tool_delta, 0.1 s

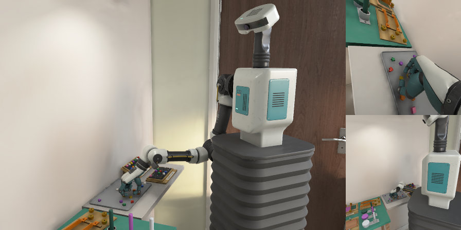R -200 610 1144, -4 100 -2, -91 -4 -42, 11, tips 17 28 107, 17 66 108, 6 43 74, -10 40 66, -21 39 59. Base. Camera 1445, 0 19 98, 100 0 0

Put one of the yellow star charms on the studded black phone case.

R498501499500501481500i500500500m500500499r500500500l499500500
